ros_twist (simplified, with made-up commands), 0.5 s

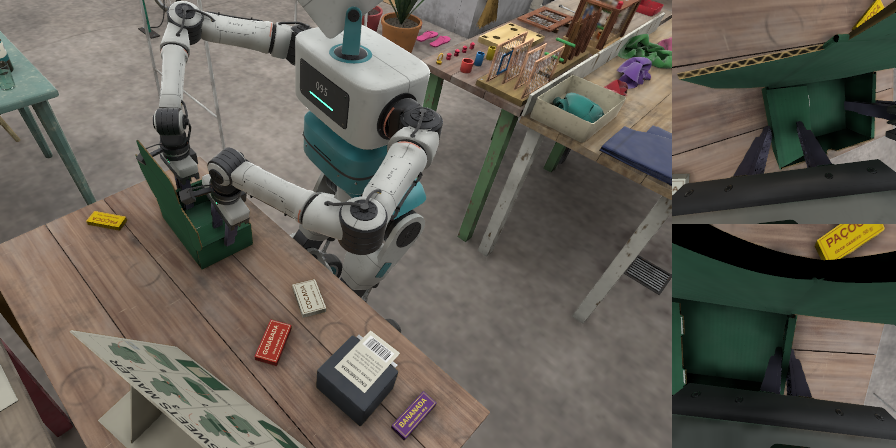R 475 -151 823, 1 -1 -100, 6 -100 1, 9. L 459 48 873, 2 -27 -96, 5 -96 27, 46. Base. Camera 735 824 1722, -44 -55 -71, -81 58 6

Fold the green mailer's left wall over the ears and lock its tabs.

right_twist: {linear: {x: 0.000, y: 0.000, z: 0.000}, angular: {x: 0.00, y: 0.00, z: 0.00}}
right_gripper: {position: 0.007}
left_twist: {linear: {x: 0.000, y: 0.002, z: -0.035}, angular: {x: 0.31, y: 0.02, z: 0.00}}
left_gripper: {position: 0.040}
cmd_vel: {linear: {x: 0.000, y: 0.000}, angular: {z: 0.000}}
